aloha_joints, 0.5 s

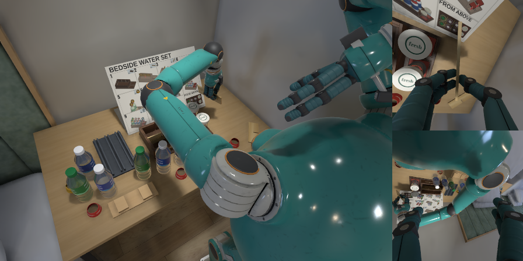R joints 139 28 -29 123 109 -97 21, 107 92 525, 33 54 -78, -59 76 28, 126, tips 0 -75 146, 12 74 147, -12 74 147. L joints 90 33 -65 78 -97 79 1, 546 -15 159, 12 -23 -97, 46 -85 26, 0, tips 0 9 145, 12 -9 147, -12 -8 147. Torso joints 472. Base. Camera -110 411 775, 58 -32 -75, -39 -92 9
[1.564, 0.568, -1.137, 1.367, -1.701, 1.373, 0.018, 0.00, 0.000, 0.009, 0.145, 0.012, -0.009, 0.147, -0.012, -0.008, 0.147, 2.426, 0.480, -0.498, 2.143, 1.898, -1.689, 0.364, 1.00, 0.000, -0.075, 0.146, 0.012, 0.074, 0.147, -0.012, 0.074, 0.147, 0.472, 0.000, 0.000, 0.000]

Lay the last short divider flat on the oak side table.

[1.557, 0.282, -1.182, 1.049, -1.862, 1.134, 0.150, 0.00, 0.000, -0.001, 0.141, 0.012, 0.000, 0.143, -0.012, 0.000, 0.143, 2.426, 0.480, -0.498, 2.143, 1.897, -1.688, 0.363, 1.00, 0.000, -0.075, 0.146, 0.012, 0.074, 0.147, -0.012, 0.074, 0.147, 0.472, 0.000, 0.000, 0.000]
